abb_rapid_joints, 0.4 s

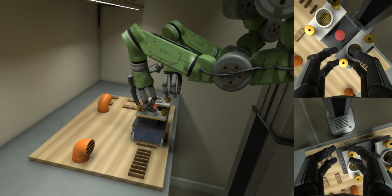R joints -19 -61 90 83 115 164 53, 291 -87 173, -15 9 -98, 25 97 5, 33, tips 18 -25 147, 18 25 147, -18 25 147, -18 -24 147. L joints -16 -38 96 46 70 -142 29, 390 49 157, -16 -20 -97, -69 72 -3, 26, tips 18 21 147, 18 -21 146, -18 -15 146, -18 19 147. Torso joints 814. Base. Camera 277 735 473, 14 -91 -39, -98 -19 10
T_ROB_R: MoveAbsJ [-19.4,-61.1,90.1,83.0,114.8,163.8,53.4], vmax, fine, tool0;
T_ROB_R: g_MoveTo 33.5;
T_ROB_R: Set_thumb [18.5,-24.8,146.7];
T_ROB_R: Set_index [18.4,24.6,146.8];
T_ROB_R: Set_middle [-18.4,24.6,146.9];
T_ROB_R: Set_ring [-18.4,-24.3,146.7];
T_ROB_L: MoveAbsJ [-15.7,-37.7,95.9,46.2,69.9,-141.9,28.9], vmax, fine, tool0;
T_ROB_L: g_MoveTo 26.3;
T_ROB_L: Set_thumb [18.2,21.5,146.9];
T_ROB_L: Set_index [18.4,-20.8,146.3];
T_ROB_L: Set_middle [-18.4,-15.1,146.0];
T_ROB_L: Set_ring [-18.4,19.0,147.4];
Set_torso [814.5];
Set_base [0.0,0.0,0.0];

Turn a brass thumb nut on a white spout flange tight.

T_ROB_R: MoveAbsJ [-19.4,-61.1,90.1,83.1,114.8,163.8,53.5], vmax, fine, tool0;
T_ROB_R: g_MoveTo 33.9;
T_ROB_R: Set_thumb [18.5,-25.6,146.7];
T_ROB_R: Set_index [18.4,25.0,146.9];
T_ROB_R: Set_middle [-18.4,25.2,146.8];
T_ROB_R: Set_ring [-18.4,-24.8,146.9];
T_ROB_L: MoveAbsJ [-16.4,-35.2,93.1,47.3,73.5,-147.8,24.7], vmax, fine, tool0;
T_ROB_L: g_MoveTo 26.2;
T_ROB_L: Set_index [18.4,-20.9,146.2];
T_ROB_L: Set_middle [-18.4,9.5,133.2];
T_ROB_L: Set_ring [-18.4,-0.6,140.6];
Set_base [0.1,-0.1,0.0];
